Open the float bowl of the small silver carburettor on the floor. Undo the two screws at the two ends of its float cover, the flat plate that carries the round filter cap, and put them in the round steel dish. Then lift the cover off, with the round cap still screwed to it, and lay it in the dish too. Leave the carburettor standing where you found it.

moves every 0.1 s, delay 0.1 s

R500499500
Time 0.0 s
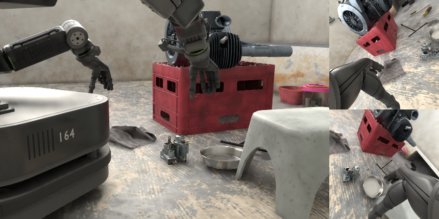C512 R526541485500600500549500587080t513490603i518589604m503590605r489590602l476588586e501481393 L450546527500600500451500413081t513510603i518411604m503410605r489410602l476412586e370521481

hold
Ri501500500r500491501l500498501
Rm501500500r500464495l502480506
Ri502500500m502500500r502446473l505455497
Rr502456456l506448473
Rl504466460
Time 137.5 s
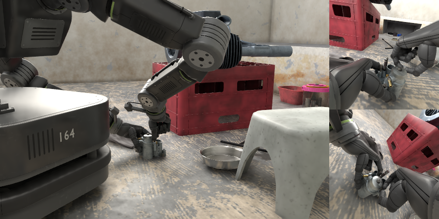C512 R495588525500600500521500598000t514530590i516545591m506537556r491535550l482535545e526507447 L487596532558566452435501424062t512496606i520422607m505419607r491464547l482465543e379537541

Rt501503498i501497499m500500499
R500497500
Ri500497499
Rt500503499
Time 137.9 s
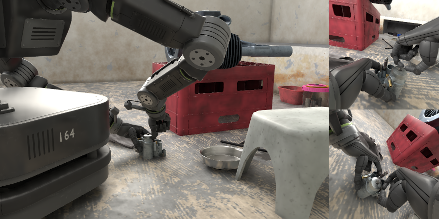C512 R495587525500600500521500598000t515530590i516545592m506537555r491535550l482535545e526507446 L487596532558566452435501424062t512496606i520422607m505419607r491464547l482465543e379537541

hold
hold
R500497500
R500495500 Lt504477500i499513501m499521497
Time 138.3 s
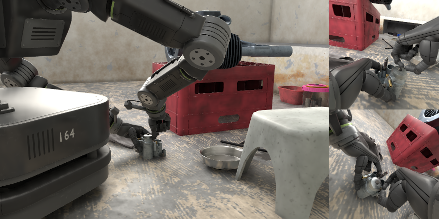C512 R495587525500600500521500598000t515530590i516545592m506537555r491535550l482535545e526507446 L487596532558566452435501424062t512496606i520422607m505419607r491464547l482465543e379537541

R500491500
R500489500
R500487500
R500487499
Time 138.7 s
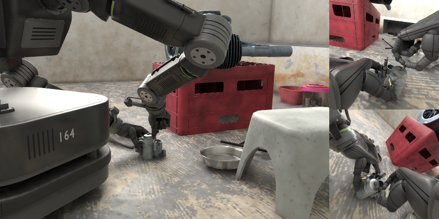C512 R495584525500600500521500598000t515530590i516545592m506537555r491535550l482535545e526505446 L487596532558567452435501424062t513496606i520422607m505419607r491464547l482465543e379537541

R500490499
hold
hold
Lt501477499
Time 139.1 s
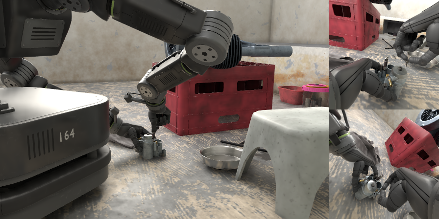C512 R495581525500600500521500598000t514530590i516545592m506537555r491535550l482535545e527504445 L487596532557567452435501424061t513495606i520422607m505419607r491464547l482465543e379537541

hold
R501499500500501500500
R508497498500505500500
R518495495500509500500
R528493491500514500500
R535493489500516499500e504488486
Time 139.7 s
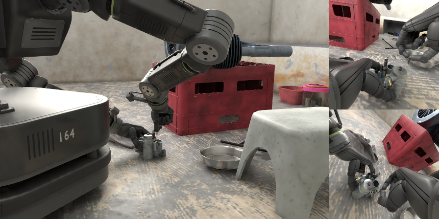C512 R498581524500600500527500596000t514530590i516545592m506537555r491535550l482535545e527503444 L487596532558567453435501424061t513494606i520422607m505419607r491464547l482465543e379537541

R538495487500518499500
R539496487500519500500
R539497487500519500500 Lt500479499i500513501
R539498488500519500500
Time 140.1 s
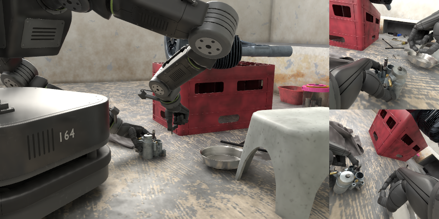C512 R511579520500600500547500588000t514530590i516545592m506537555r491535550l482535545e528500439 L487596532558567453435501424061t513494606i520422607m505419607r491464547l482465543e379537541

R539498488500519499500
R539500487500519499500
R539501487500519499500
R539502487500519500500
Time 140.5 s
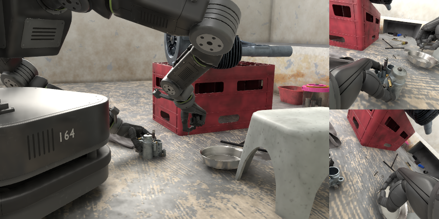C512 R525579516500600500565500576000t514530590i516545592m506537555r491535550l482535545e529498435 L487596532558567453435501424060t512493606i520423607m506419607r491464547l482465543e379537541

R539504488500519500500
R538506488500518500500
R533510490500512499500
R526512492e500501503
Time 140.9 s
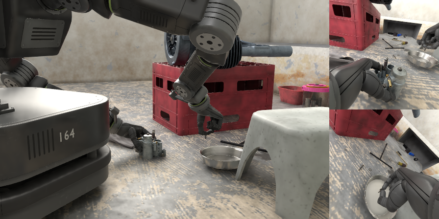C512 R538581511499600500580500560000t514530590i516545592m506537555r491535550l482535545e528497433 L487596532558567453435501424060t512493606i520423607m506419607r491464547l482465543e379537541

R516510495500502499500
hold
hold
hold
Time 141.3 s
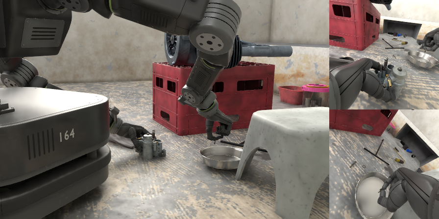C512 R543584510500600500582500557000t514530590i516545592m506537555r491535550l482535545e528497434 L487596532558567452435501424060t512493606i520423607m506419607r491464547l482465543e379537541

R500509499
R500520498
R500528498
R499528499
R500524500i501496498
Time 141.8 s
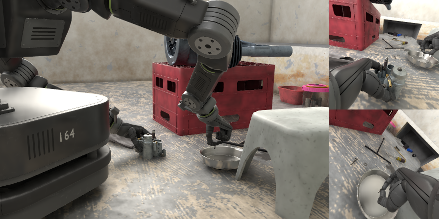C512 R543590509500600500582500557000t514530590i516545592m506537555r491535550l482535545e528500435 L487596532558567452435501424060t512493606i520422607m506419607r491464547l482465543e379537541

R500519500
R500514500
R500509500
hold
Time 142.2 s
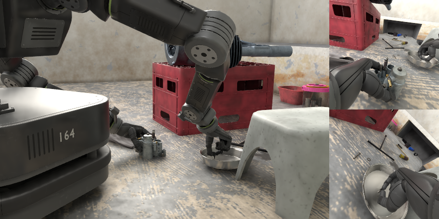C512 R543597509500600500582500557000t514530590i516545592m506537555r491535550l482535545e526504438 L487596532558567453435501424060t512493606i520423607m506419607r491464547l482465543e379537541

hold
Lt502479500
hold
hold
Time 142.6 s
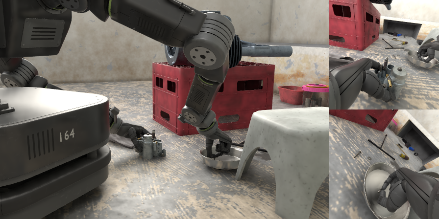C512 R544598509500600500582500557000t514530590i516545592m506537555r491535550l482535545e526505438 L487596532558567452435501424060t512493606i520422607m506419607r491464547l482465543e379537541

Rt500503499i500497498
Rt500501500i500499500
Rt500499500i500501500
Rt500498500i500502500
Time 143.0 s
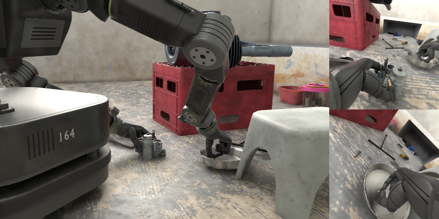C512 R543598509500600500582500557000t514530590i516545592m506537555r491535550l482535545e526505438 L487596532558567452435501424062t512495606i520422607m506419607r491464547l482465543e379537541

Rt500497500i500503500
Rt500495500i499507500m500500502r500500501l500500501
Rt500494501i499509500m500499504r500499503l500498502
Rt500497500i499507500m500500505l500499503
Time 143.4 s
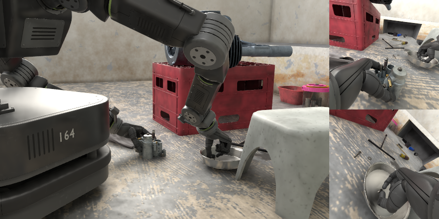C512 R543599509500600500582500557003t514527590i516548592m506537556r491535550l482535545e526505438 L487596532558567452435501424062t512495606i520422607m506419607r491464547l482465543e379537541

Rm499500504r500499503l500500501
Rm499500503r500499502l501500501 Lt504478500i499513501
Rr500500502l501500501
Rr500500502
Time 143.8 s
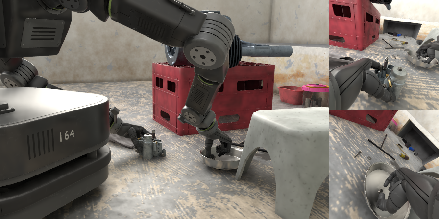C512 R543599509500600500582500557009t514524590i515555592m505537561r491534554l482534547e526505438 L487596532558567452435501424062t512495606i520422607m506419607r491464547l482465543e379536541

Rm500500501l500500501
Rl500500501
hold
Rl500500501
R500498500
R500489500
R500477500 Lt501478499
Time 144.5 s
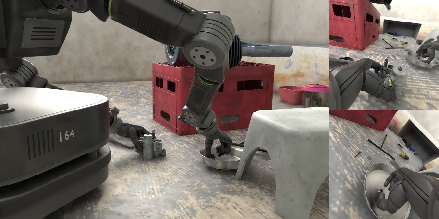C512 R543598509500600500582500557009t514524590i515555592m505537562r491534556l482533550e526505438 L487596532557567452435501424062t513495606i520422607m505419607r491464547l482465543e379536541

R500462500
R500455500l501499500
R500464500
hold
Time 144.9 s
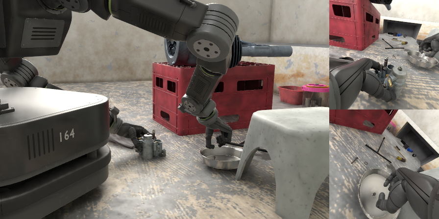C512 R543588509500600500582499557009t514524590i515555592m505537562r491534556l482533550e528500435 L487596532558567452435501424060t513494606i520422607m505419607r491464547l482465543e379537541

hold
hold
Lt500479500i500513501
hold
Rt500498504i499503505m500500504
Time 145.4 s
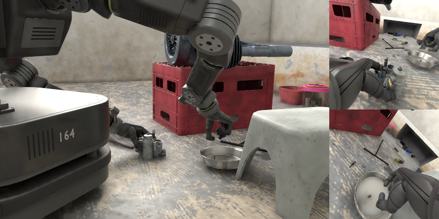C512 R543584509500600500582500557009t514524590i515555592m505537562r491534556l482532550e528497433 L487596532558567453435501424061t513494606i520422607m505419607r491464547l482465543e379537541

Rt500489511i498514512m500502517
Rt500477514i500525513m499520535
Rt501471509i505526507m500546537
Rt499477503i505520500m500546525
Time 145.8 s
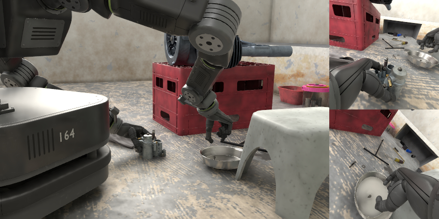C512 R543584509500600500582500557028t514513601i513570604m505539581r491534556l482532550e528497433 L487596532558567452435501424062t512495606i520423607m506419607r491464547l482465543e379537541

Ri505510498m502535508
Rt498494499i503504499m501516501
hold
hold
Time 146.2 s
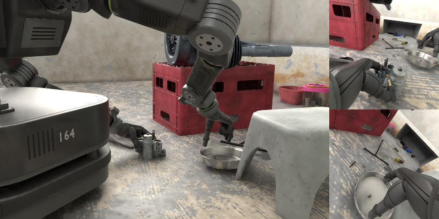C512 R543584509500600500582500557080t513491604i519589604m505587606r491534556l482532550e528497433 L487596532558567452435501424062t512495606i520423607m506419607r491464547l482465543e379537541

Rm500501499
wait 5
Lt503477500
R499498500 Lt502482500i499510501m499517498
R497490500 Lt501493501i500504501m499507500
R494480502500499500500e503489497 Lt500501500i500499500m500499500
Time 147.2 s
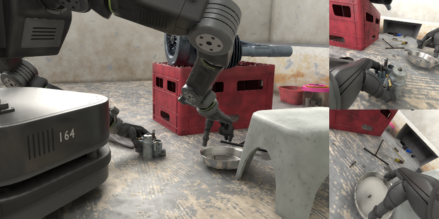C512 R543584509500600500582500557080t513489603i520589604m505590605r491534556l482532550e528497433 L487596532558567452435501424062t512495606i520422607m506419607r491464547l482465543e379536541

R486472505500498500500 Lt500501500
R478469509500497500500 Lt500500501i500499500m500498500
R470471512500497500500 Lt501500500i500499500m500497500
R465475514500497500500 Lt501501500i500498500m500496500
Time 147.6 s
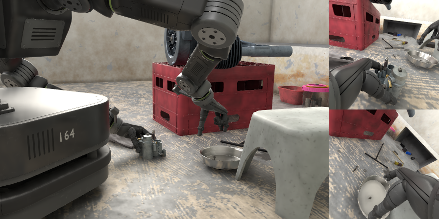C512 R538575511500600500581500559080t513489603i520589604m505590605r491534556l482532550e529494432 L487596532557567452435501424071t510501606i520419606m506418607r491464547l482465543e379537541

R461481516500497500500 Lm499496500
R460485516500497500500
R459488517500497500500 L497496502t502499500
R458491517500496500500 L493492505m500501500
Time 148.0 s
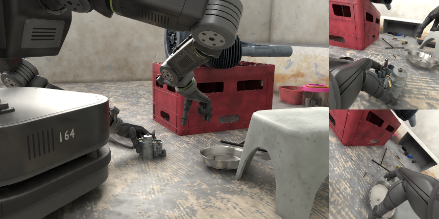C512 R525568516501600500579499562080t513489603i520589604m505590605r491534556l482532550e529495435 L487596532557567452435501424075t511502605i520416606m505413607r491464547l482465543e379536541

R457494517e499511526 L488486509m500501500
R457497517500497500500 L484481513t500500501i500502500
R457499517500497500500 L479475518t499502500i501500500r500500501l500500501
R458502516499497500500 L474470522t500505499i500497499m500499499r500501503l500500502
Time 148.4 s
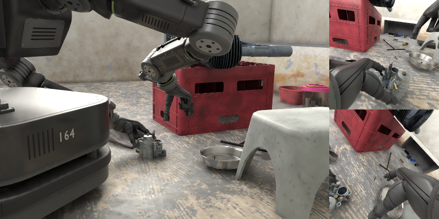C512 R511567522501600500576499564080t513489603i520589604m505590605r491534556l482532550e529499443 L483591535557567453435501424072t512501605i520419607m505414607r491464547l482465543e375534545

R458506516499497501500e493515534 L470465525t500506499i500495499m500498499l500501503
R459511516500497501500e494503544 L468462527t501506499i500495499m500497499r501503503l501502503
R467516514e494499541 L467461528t500505499i500496499r501502503l500501502
R476519510e493502532 L468462527r500502503
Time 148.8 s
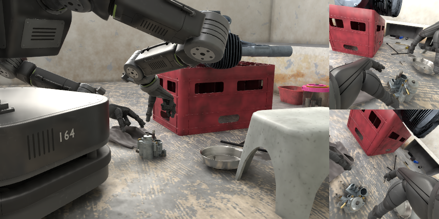C512 R497569528500600500574500567080t513489603i520589604m505590605r491534556l482532550e527504454 L473580544557567453436501423081t513507604i520413605m505412606r492466550l482467546e365526555

R486515505 L477472519t500502499i500498499r500500502l500500501
L487485510m500499500r500499504l501500504
Lt500501500r500500502l501500501
R500500500 Lt500501500l500500501
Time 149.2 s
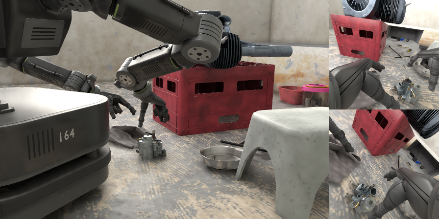C512 R492574530500600500574500567080t513489603i520589604m505590605r491534556l482532550e525504462 L466571550557567453435501424081t513510603i520414605m505411606r492467554l482467549e356516561

L500499500r500500501l500500501
hold
hold
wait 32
R499513499
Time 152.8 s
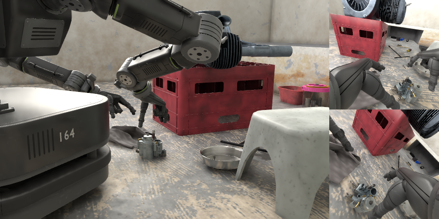C512 R492574530500600500574500567080t513489603i520589604m505590605r491534556l482532550e525504462 L465571550557567452435501424081t512510603i520415605m505411606r492466556l482467550e356516562

R499527499500501499500
R499537498
R499536499
R500531499e492513504
